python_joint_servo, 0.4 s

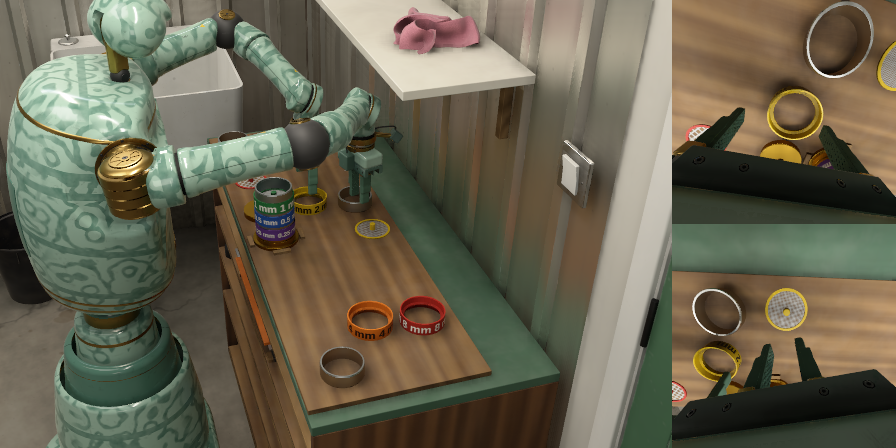R joints 108 5 -108 64 132 -94 69, 577 -20 112, 0 -1 -100, 27 -96 1, 31. L joints 110 31 -113 102 119 -85 93, 494 139 80, 0 0 -100, 1 -100 0, 104. Torso joints 266. Base. Camera 76 -1545 1076, 23 80 -55, 96 -28 0
right.servo_j([1.883, 0.079, -1.885, 1.116, 2.310, -1.638, 1.212])
right.gripper.move(0.031)
left.servo_j([1.926, 0.548, -1.968, 1.777, 2.084, -1.475, 1.625])
left.gripper.move(0.104)
torso.move(0.266)
base.move(0.000, 0.000, 0.000)

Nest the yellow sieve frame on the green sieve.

right.servo_j([1.779, -0.006, -1.871, 0.862, 2.264, -1.636, 1.064])
left.servo_j([1.920, 0.495, -1.963, 1.753, 2.090, -1.471, 1.652])
